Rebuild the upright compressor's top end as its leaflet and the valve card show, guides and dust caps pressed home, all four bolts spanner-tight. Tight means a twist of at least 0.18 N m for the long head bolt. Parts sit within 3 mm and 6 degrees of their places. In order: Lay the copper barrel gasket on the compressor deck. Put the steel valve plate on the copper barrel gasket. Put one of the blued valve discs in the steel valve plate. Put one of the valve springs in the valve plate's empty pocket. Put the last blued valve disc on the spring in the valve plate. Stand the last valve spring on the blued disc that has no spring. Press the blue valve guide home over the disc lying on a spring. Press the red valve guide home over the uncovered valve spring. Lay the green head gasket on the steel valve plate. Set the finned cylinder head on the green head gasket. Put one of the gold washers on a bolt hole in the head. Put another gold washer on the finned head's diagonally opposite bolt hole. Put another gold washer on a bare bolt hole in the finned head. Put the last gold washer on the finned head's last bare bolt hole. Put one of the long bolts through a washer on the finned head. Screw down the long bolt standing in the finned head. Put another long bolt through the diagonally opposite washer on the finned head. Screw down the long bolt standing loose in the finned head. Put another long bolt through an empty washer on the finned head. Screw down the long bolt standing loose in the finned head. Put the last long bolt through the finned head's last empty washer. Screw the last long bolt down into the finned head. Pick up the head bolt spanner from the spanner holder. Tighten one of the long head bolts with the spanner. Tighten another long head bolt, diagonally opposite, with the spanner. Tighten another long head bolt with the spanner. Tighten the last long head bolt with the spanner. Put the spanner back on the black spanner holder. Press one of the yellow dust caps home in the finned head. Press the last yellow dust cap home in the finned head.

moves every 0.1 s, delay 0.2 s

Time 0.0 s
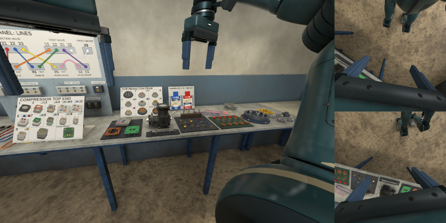C521 R525500352499600500422500438110e567481301 L460507298500600500422499437110e442477229 E461522

hold
E510506
E535522
E569543
E599562
E615571
E612570
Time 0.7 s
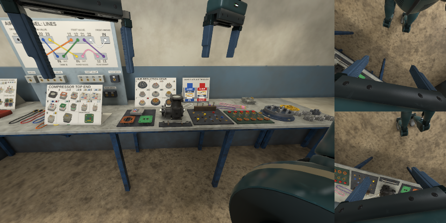C529 R552497344499600500410500457110e582478285 L476504306500600500410499456110e443473243 E474530

E591556
E556535
hold
hold
hold
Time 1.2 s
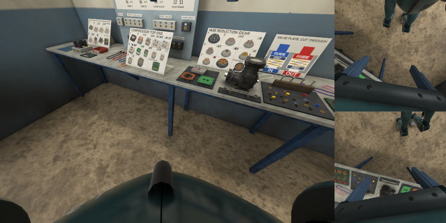C545 R596491314500600501400500499110e598472247 L511499311499600500400499498110e455468268 E499545

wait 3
R500499500 L500499500
R500495500e500495500 L500495500e500495500
R500489500e500488500 L500489500e500488500
R500482500e500482500 L500482500e500481500
R500476500e499478501 L500476500e501479500
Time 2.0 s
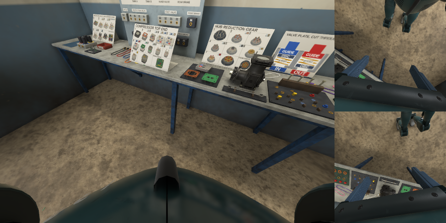C545 R597491313500600501400500500110e598471247 L512498311499600500400499499110e455467268 E500546

R500472500e497477502 L500472500e502479501
R500475500e498478501 L500475500e501479501
R500479500e500479500 L500479500e500479500
R500480500e500479500 L500480500e500479500
R500479500e501479500 L500479500e500479500
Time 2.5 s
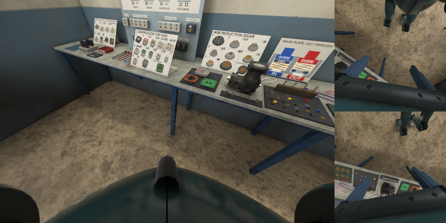C545 R597489313500600501400500500110e597471247 L512497311499600500400499499110e456467269 E500546

R500479500e501479500 L500479500e500478500
R500479500e501479500 L500479500e500478500
R500479500e500478500 L500479500e500478500
R500482500e502479498 L500482500e498478499
R500489500e503484497 L500490500e497482499
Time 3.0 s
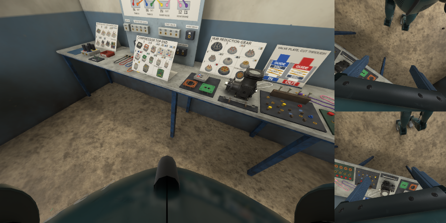C545 R597489313500600501400500500110e597472247 L512497311499600500400499499110e456468268 E500546

hold
R500500500
hold
hold
hold
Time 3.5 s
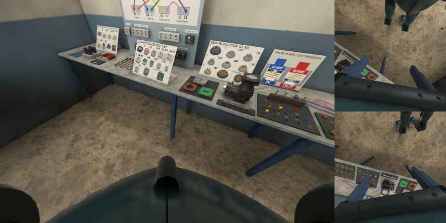C545 R597491313500600501400500500110e598472246 L512499311499600500400499499110e455468268 E500546

hold
L502500500500500499500
L505501500499499496500
L508502499497498494500
L511503499496497491500
L516503499495496488500
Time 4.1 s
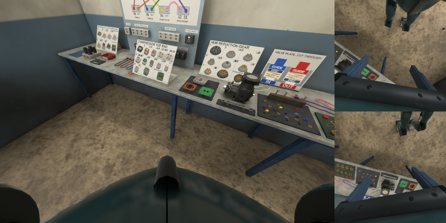C545 R596491313500600501400500500110e598472247 L513499311503600499400503498110e454468269 E500546

L519502498494494486500
L522501496492493483500
L525498495489491480500
L527494494486490479500
L528488494484488477500
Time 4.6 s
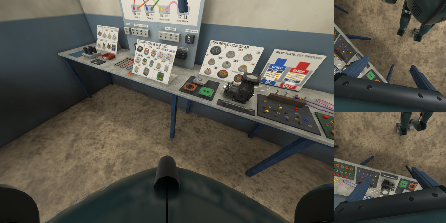C545 R596491313500600501400500500110e598472247 L523500309528595489405527487110e448470274 E500546

L528482495481485476500
L526476496477483475500
R500500500 L522469499472482474500
L518463503468481474500e473516519
L512458509464480474500e472519519
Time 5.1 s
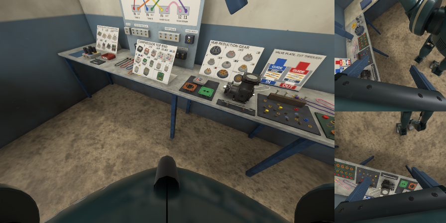C545 R596491313500600501400500500110e598472247 L537492307569567474431552450110e438474281 E500546

L505455516460480475500e471519517
L496454524457480476500e470520515
L487456532453480476500e470522514
L478461540449481477500e469525512
L470469548446483478500
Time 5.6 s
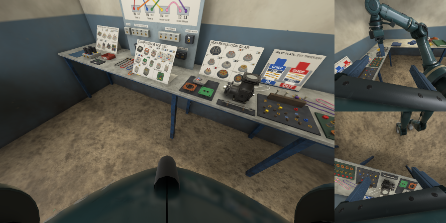C545 R596491313500600501400500500110e598472246 L540469315597509479477518404110e423484289 E500546

L464480553445484479500
L458494555443485480500
L453508555442486480500
L451522553441487481500
L450536547441487482500
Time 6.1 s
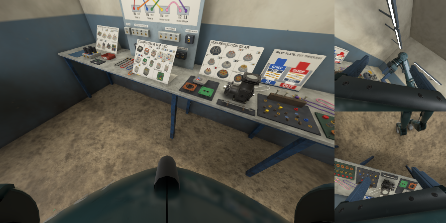C545 R597491313500600501400500500110e598472247 L522458341593470524495429429110e407498293 E500546

L450548538442488483500
L451559529443488484500
L453566518445487486500e474525490
L453572507447486488500e475526488
L451576498448484490500e476524485
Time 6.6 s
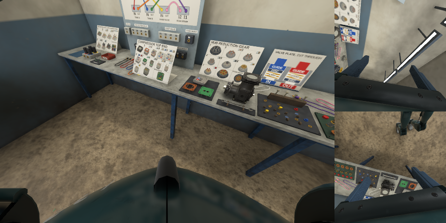C545 R597491313500600501400500500110e598472247 L498478360576489564475404514110e395511291 E500546

L448577491451482492500e476521481
L444576485454479494500e477520479
L439575480456477497500e477519476
L436572474459475499500e479516474
L436567468462473501500e480514472
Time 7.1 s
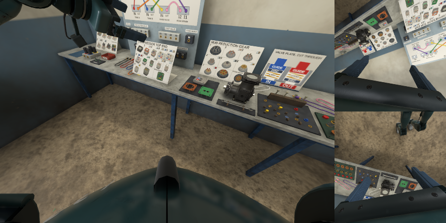C545 R597491313500600501400500500110e598472247 L471517358557542571445455570110e381523282 E500546

L439560463465473502500e483514473
L443552459468474503500
L448544456471476504500
L454537455474478505500
L460531456477479506500
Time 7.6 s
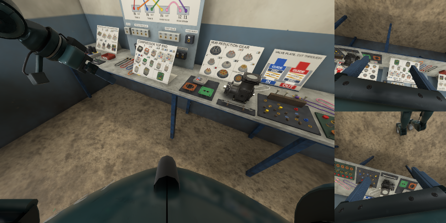C545 R597491313500600501400500500110e598472247 L439550341528583548414500551110e371531267 E500546

L465524459479481506500
L470518462482484505500
L475514466485486505500
L479511471487489505500
L484508477490491504500
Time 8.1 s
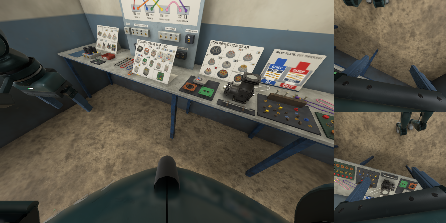C545 R597491313500600501400500500110e598472247 L418566316507599514401505512110e366534253 E500546

L489505483492493503500
L493503488495496502500
L496501494
L499500499499499501500
hold
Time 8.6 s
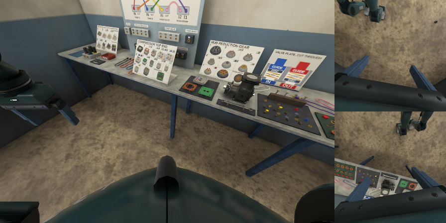C545 R597491313500600501400500500110e598472247 L411570306500600500400500499110e366535249 E500546

L500500501500500500500
hold
hold
R503501499
R507503498502500501500
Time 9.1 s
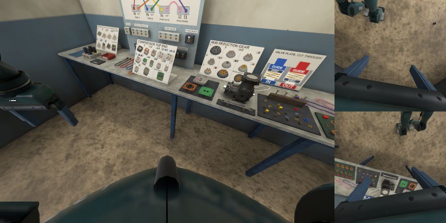C545 R597491313500600501400500500110e598472247 L411570306500600500400500499110e366535249 E500546

R512505495503500502500
R517508493504499503500e513507485
R521512492505498503500e515509481
R523516492506498504500e519514479
R525521491507497505500e523519477
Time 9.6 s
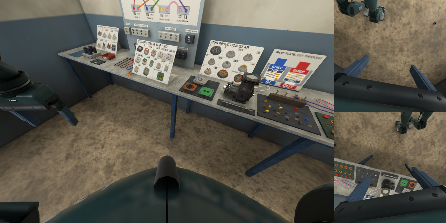C545 R602494311497600505400497499110e603475241 L411570306500600500400500499110e366535249 E500546

R525526492508495505500e525524476
R521530494509494506500e527528476
R517535497510492507500e527533478
R511539500510489507500e527538481
R504542503510487506500e526542485
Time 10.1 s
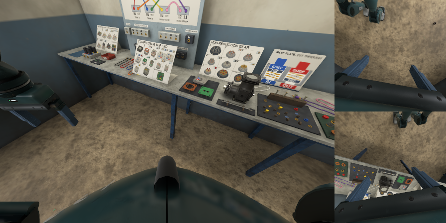C545 R613505307487598517401489491110e614485231 L411570306500600500400500499110e366535249 E500546

R497544505509486505500e524544490
R490545505508484504500e521545495
R485546505506481503500e518544500
R483545503504480500500e515541506
R481545501501479497500e512537510
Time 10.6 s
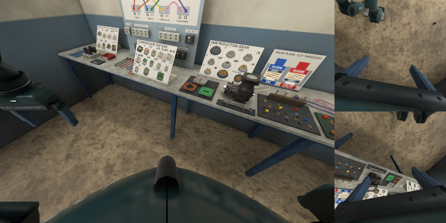C545 R614530309470591529409482462110e629512224 L411570306500600500400500499110e366535249 E500546

R479543498499477495500e510535514
R479541497498476494500e507529518
R479537497498476492500e506527519
R479533497498476491500e505524521
R478527498499475491500e503516523
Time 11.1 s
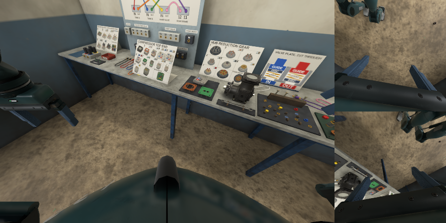C545 R603553309467593516431488428110e634529231 L411570306500600500400500499110e366535249 E500546

R479523498498475490500e501512524
R481518499499477489500
R483515500500479490500
R486512500500480490500e498504520 Le501500500
R488509500500482491500
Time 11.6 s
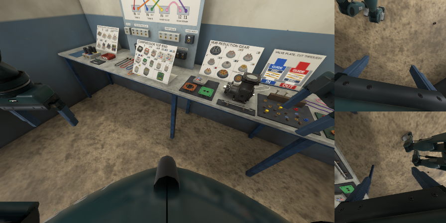C545 R593565308479598503464495407110e634535241 L411570306500600500400500499110e366535249 E500546

R490506500501484491500
R492505500501487493500
R495502500501490494500
R497501500500493495500
R497501500500496497500
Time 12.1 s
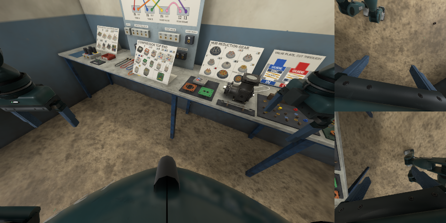C545 R587570308496600500496500400110e633539252 L411571306500600500400500499110e366536249 E500546

R499501500500498499500
hold
R500500500
hold
hold
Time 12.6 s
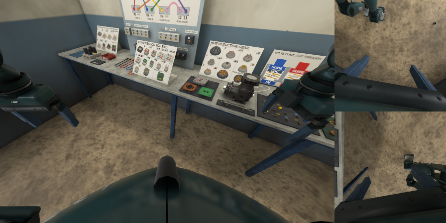C545 R586571308500600500501500400110e632539253 L411571306500600500400500499110e366536249 E500546

B502499499
B507497495
B515493490
B524489485
B531486481
B537483477
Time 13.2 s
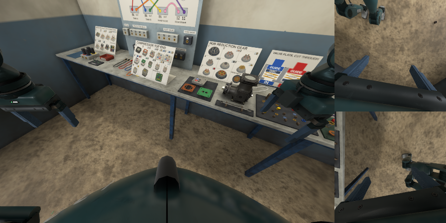C545 R586570308500600500501500400110e634539255 L411571306500600500400500499110e367536252 E500546

B543479473
B549476469
B554474465
B558472463
B561471461
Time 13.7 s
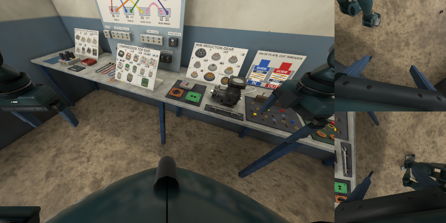C545 R586571308500600500501500400110e634539255 L411571306500600500400500499110e367536254 E500546

B563469459
B565468458
B565468458
B565469458
B564469459
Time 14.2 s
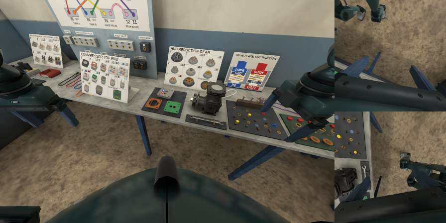C545 R586571308500600500501500400110e634539255 L411571306500600500400500499110e368536255 E500546

B562470461
B558471462
B554473465
B550476468
B545479471
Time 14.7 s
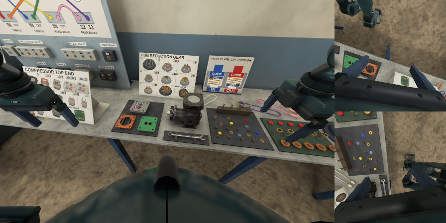C545 R586571308500600500501500400110e634539254 L411571306500600500400500499110e367536253 E500546

B539482475
B532485480
B525489484
B517492489
B509496494
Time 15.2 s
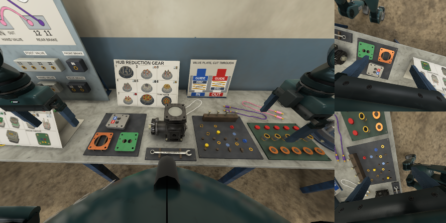C545 R586571308500600500501500400110e633539254 L411571306500600500400500499110e366536251 E500546

hold
hold
hold
hold
hold
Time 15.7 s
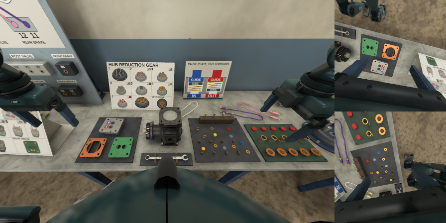C545 R586571308500600500501500400110e633539254 L411571306500600500400500499110e366536249 E500546

L499497502
L498498505
L496517509
L495539513
L494551515
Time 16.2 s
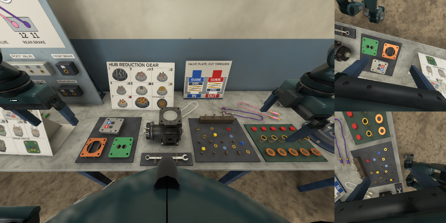C545 R586571308500600500501500400110e632539254 L411571307500600500400500499110e366536250 E500546

L494552516
L494552515
L494552515
L495551512
L496548509
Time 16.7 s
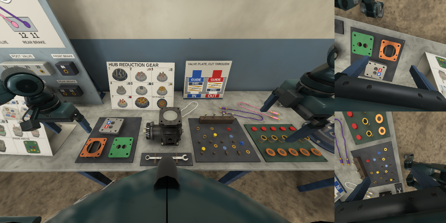C545 R586571308500600500501500400110e632539254 L407597315500600499400500499110e366541253 E500546

L498539505501501500500
L499529502
L500515500
L500505500
hold
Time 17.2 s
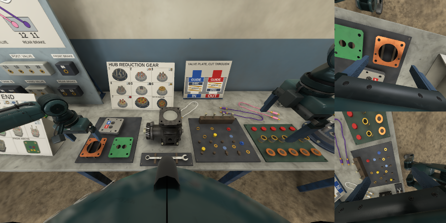C545 R586571308500600500501500400110e633539254 L406618318500600500400500499110e368545256 E500546

hold
L502507498
L504514497
L506519496
L505520496e502503505
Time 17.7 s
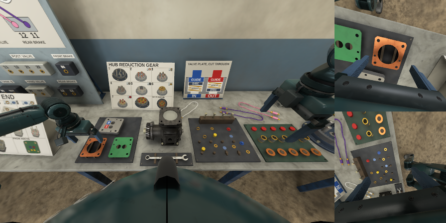C545 R586571308500600500501500400110e632539254 L407621318500600500400500499110e368546256 E500546

L504519497e502501506
L502515499e502502505
L501509500e502505503
L500504499e501503501
hold
